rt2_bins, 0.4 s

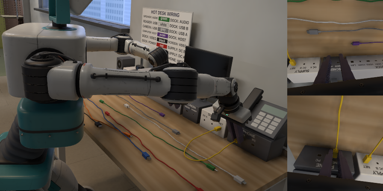R 708 -70 811, 46 19 -87, -38 93 0, 15. L 528 165 862, 44 26 -86, -51 86 0, 25. Base. Camera 131 -857 1284, 23 91 -34, 97 -22 6

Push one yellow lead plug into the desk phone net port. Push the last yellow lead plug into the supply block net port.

0 138 132 128 129 125 128 255 128 128 128 128 128 128 206 128 128 128
